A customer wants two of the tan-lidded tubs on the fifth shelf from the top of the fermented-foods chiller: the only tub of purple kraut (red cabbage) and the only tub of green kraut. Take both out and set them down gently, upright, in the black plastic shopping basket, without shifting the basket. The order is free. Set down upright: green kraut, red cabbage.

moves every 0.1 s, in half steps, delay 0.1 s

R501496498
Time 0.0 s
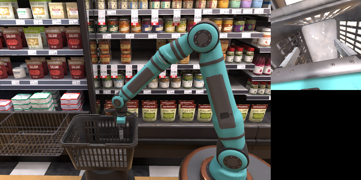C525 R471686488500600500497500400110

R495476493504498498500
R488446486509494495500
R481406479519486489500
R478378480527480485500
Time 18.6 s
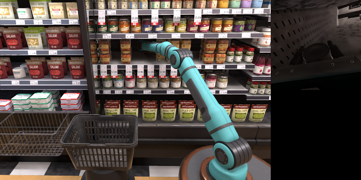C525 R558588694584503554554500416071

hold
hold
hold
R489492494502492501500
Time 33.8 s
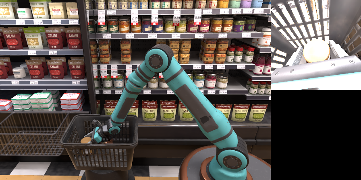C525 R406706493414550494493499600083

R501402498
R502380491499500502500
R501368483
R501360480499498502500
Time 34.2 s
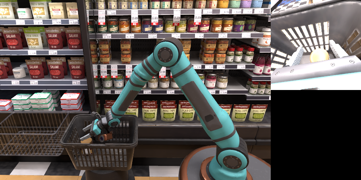C525 R406688492413550494493500600083

R502358484499496502517
R508360499500498500500
R515362517
R524368537500506500500
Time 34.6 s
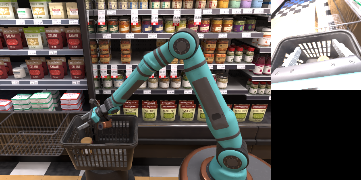C525 R407664491413550493492500600100

R534374550500512503500
R548382561501518506500
R559386564500520510500
R569392567500522513500
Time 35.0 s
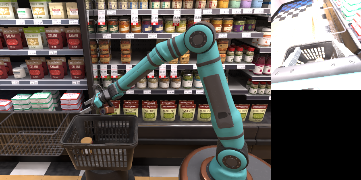C525 R415643501412547500500500600100

R575398570502522514500
R579402571503522512500
R580406576503522512500
R579408581503524512500
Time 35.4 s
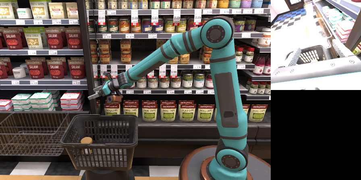C525 R428625514409540512513500599100

R579412583503524512500
R581412585503524512500
R584414584503524512500
R588416582504526511500
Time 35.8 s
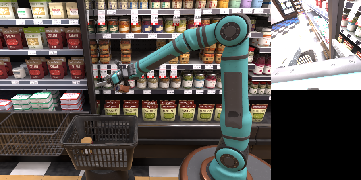C525 R442611529409533526527500596100

R592418580504526511500
R596424579505526509500
R599428578505526509500
R602434581505524509500
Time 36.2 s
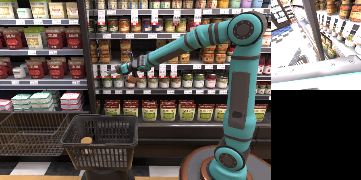C525 R458597543412527540541500591100

R601438585506524512500
R599444594511522519500
R594452600514524524500
R589460604520524529500
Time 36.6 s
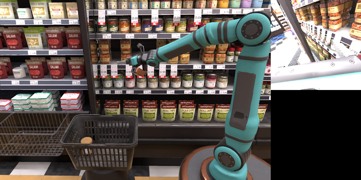C525 R475588559416516552553500585100

R584466607524526531500
R578472610525528533500
R576476614526528531500
R575478615528528530500
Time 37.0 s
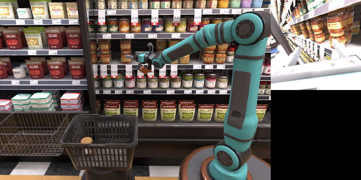C525 R489583578425493565565500576100

R574478620527524527500
R571474623526520525500
R566470623524516524500
R556462623524514521500
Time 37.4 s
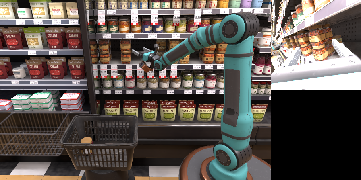C525 R501579600436472571574500567100

R544456624522514520500
R530450620519512521500
R519452615515512522500
R508458606510510523500
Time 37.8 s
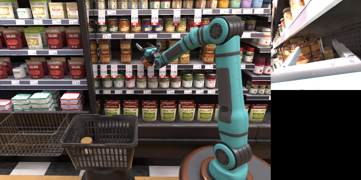C525 R507571622445456571579502561100

R502470604505510522500
R493486596498508512500
R484502592492506497500
R475518583485504483500
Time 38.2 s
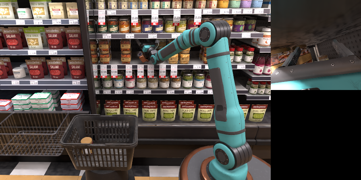C525 R506568640453452574582508557100

R472528577480502477500
R471536572476502476500
R473536570476504479500
R474532574478504485500
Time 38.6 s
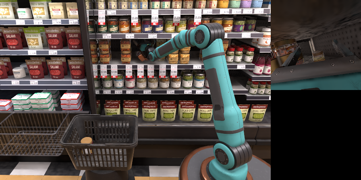C525 R501574653448468580583503555100

R475526580482506488500
R479516578487504494500
R482508568491504495500
R491502541
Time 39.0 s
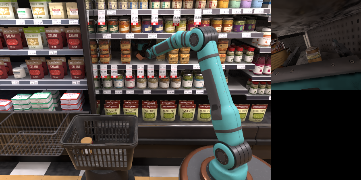C525 R496579667449479583585504553100

R498498519498502499500
hold
hold
hold
